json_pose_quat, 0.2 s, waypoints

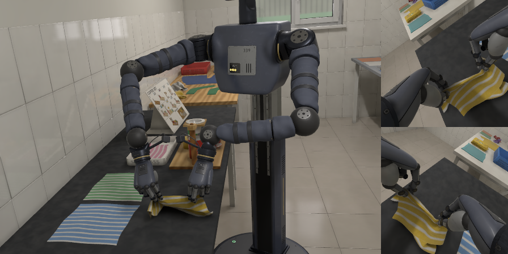R 569 -121 88, -29 9 -95, 82 54 -19, 0, tips 16 39 126, 24 48 125, 7 51 127, -10 43 56, -22 41 51. L 515 -3 88, -12 -24 -96, -94 -28 19, 0, tips 17 -43 122, 22 -57 125, 8 -54 124, -10 -43 56, -22 -42 51. Base. Camera 1423 658 706, -77 -55 -31, -56 83 -8
{"right": {"position": [0.569, -0.121, 0.088], "rotation": [0.149, -0.480, -0.864, 0.030], "gripper": 0.000, "thumb": [0.016, 0.039, 0.126], "index": [0.024, 0.048, 0.125], "middle": [0.007, 0.051, 0.127], "ring": [-0.010, 0.043, 0.056], "little": [-0.022, 0.041, 0.051]}, "left": {"position": [0.515, -0.003, 0.088], "rotation": [0.136, 0.798, -0.586, 0.022], "gripper": 0.000, "thumb": [0.017, -0.043, 0.122], "index": [0.022, -0.057, 0.125], "middle": [0.008, -0.054, 0.124], "ring": [-0.010, -0.043, 0.056], "little": [-0.022, -0.042, 0.051]}, "base": [0.000, 0.000, 0.000]}

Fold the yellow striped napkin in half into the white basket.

{"right": {"position": [0.595, -0.109, 0.061], "rotation": [0.168, -0.471, -0.863, 0.069], "thumb": [0.019, 0.077, 0.107], "index": [0.019, 0.033, 0.118], "middle": [0.004, 0.032, 0.115], "ring": [-0.010, 0.043, 0.055], "little": [-0.021, 0.041, 0.051]}, "left": {"position": [0.540, 0.009, 0.062], "rotation": [0.139, 0.798, -0.586, 0.020], "thumb": [0.019, -0.068, 0.109], "index": [0.020, -0.040, 0.118], "middle": [0.005, -0.043, 0.117], "little": [-0.021, -0.042, 0.051]}}
